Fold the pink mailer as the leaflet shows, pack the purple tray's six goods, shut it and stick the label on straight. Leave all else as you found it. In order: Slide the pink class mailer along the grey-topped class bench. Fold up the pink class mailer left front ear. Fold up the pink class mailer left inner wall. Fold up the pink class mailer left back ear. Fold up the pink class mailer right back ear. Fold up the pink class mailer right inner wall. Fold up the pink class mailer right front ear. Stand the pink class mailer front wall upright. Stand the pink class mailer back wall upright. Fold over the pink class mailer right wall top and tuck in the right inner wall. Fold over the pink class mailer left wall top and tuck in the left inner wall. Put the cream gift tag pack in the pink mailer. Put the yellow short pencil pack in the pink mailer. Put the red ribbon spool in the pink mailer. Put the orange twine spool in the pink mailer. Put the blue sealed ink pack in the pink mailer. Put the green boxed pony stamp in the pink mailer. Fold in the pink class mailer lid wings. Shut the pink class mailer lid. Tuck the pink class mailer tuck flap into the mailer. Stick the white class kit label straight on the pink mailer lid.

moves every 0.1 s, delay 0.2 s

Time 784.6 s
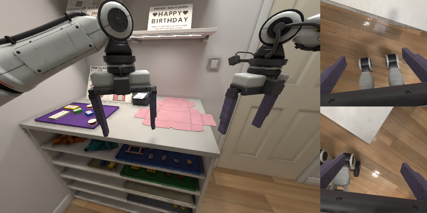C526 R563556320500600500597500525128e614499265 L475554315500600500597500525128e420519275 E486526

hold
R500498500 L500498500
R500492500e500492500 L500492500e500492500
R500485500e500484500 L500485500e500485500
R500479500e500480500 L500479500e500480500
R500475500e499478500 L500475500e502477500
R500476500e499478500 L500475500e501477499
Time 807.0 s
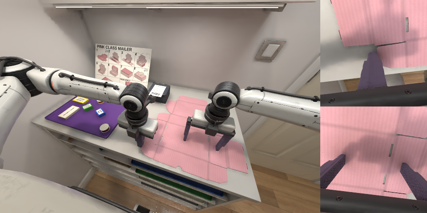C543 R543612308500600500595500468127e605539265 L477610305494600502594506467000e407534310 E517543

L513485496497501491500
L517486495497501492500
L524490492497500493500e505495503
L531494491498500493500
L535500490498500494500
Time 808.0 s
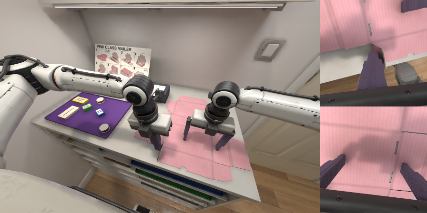C543 R543612308500600500595500468127e604538266 L498604298518598494593481468000e411533312 E517543

L505511499
L501503504500500499500
L500493522499500498500
L497487541
Re500504500 L484489546501500503500e489490496
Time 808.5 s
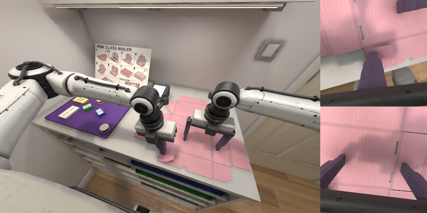C543 R543612308500600500595500468127e605539266 L502610298520598493592479468000e415538314 E517543

L470493543503500508500e491488496
L461496539505500511500e489488495
L456498535505500513500
L453499532505500513500
L453501531505500513500
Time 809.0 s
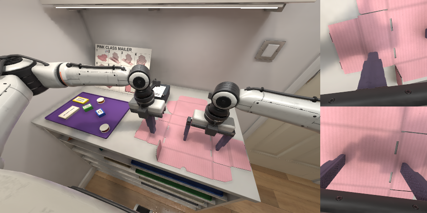C543 R543612308500600500595500468127e605539266 L490605319511599496594489468000e408533311 E517543

L458508527504500512500
L467514522503500510500
L481511512502500506500
L494504504
hold
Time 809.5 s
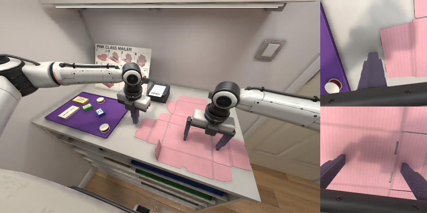C543 R543612308500600500595500468127e605539265 L465608335488599504594513468000e403532308 E517543

hold
hold
hold
L501501500
hold
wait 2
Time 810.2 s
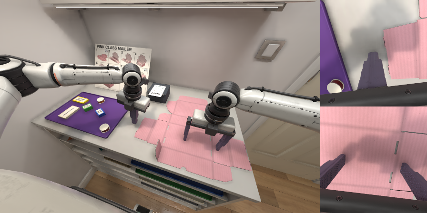C543 R543612308500600500595500468127e605539266 L465609335487599504594514468000e403533308 E517543

L505501495500498500500
L509502491500496500500
L507508493500497500500e506500503
L504513498
L504509499
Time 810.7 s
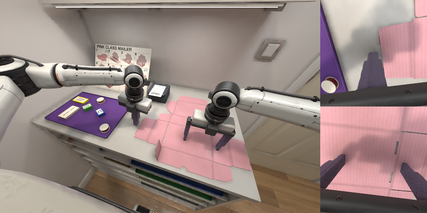C543 R543612308500600500595500468127e605539266 L467609332487599504595514471000e404533309 E517543

L506503499
L508502498
L508502498
L506500499499500497500
L505497499498500493500
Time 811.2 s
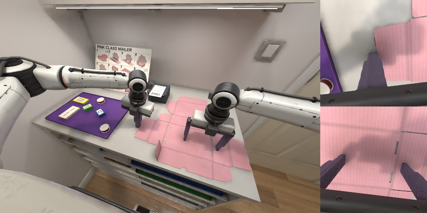C543 R543612308500600500595500468127e605539266 L469612332486599504595515471000e407534310 E517543

L505493499497500491500
L506489498497501490500
L508486498497501490500
L510485497497501490500
L513484496497500491500
